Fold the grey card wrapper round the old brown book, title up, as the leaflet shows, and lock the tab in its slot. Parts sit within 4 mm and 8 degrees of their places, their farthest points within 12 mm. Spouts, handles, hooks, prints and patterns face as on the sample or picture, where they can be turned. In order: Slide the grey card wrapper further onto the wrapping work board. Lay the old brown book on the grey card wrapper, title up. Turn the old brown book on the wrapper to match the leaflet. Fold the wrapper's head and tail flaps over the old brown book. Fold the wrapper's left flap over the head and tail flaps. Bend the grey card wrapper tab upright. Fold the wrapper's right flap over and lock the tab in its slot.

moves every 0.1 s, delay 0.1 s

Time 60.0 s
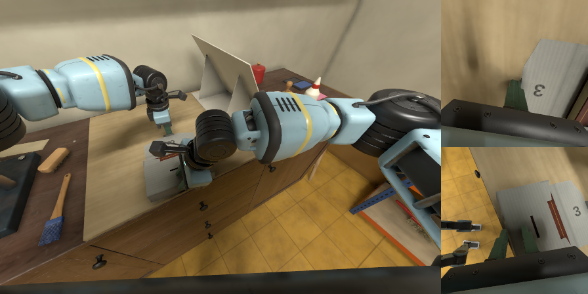C548 R475595303452587508470476592029e579542302 L451603360498600507533507406000e415530292 E498548

L502495497500500497500
L502492497501501492500
L502491496503501486500
L503491495504501483500
L503491495504500484500
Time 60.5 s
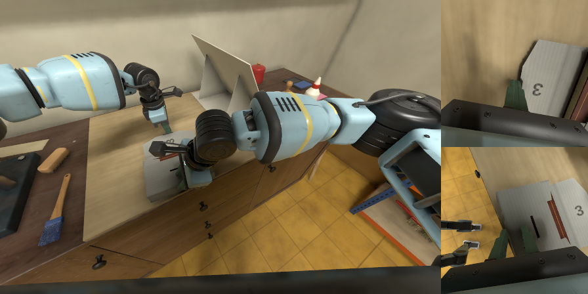C548 R475595303452587508470476592029e579542302 L451599360509599512534508406000e407529289 E498548

L502492494501494490500e483496489
L502491492497490495500
L505486488492496497500
L507482484488504496500
L509484480485506495500
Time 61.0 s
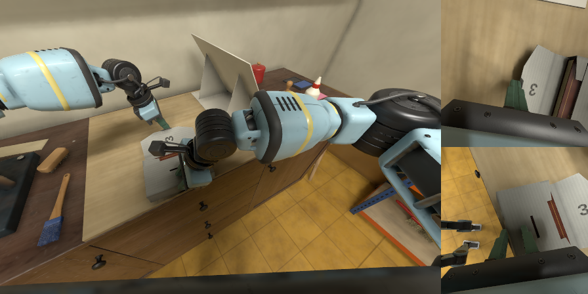C548 R475594303452587508470476592029e579542302 L452592357524596515543503410000e400527284 E498548

L511489478484506495500
L512496475482506496500
L513501474481505497500
L512509477481504498500
L508518484482504499500
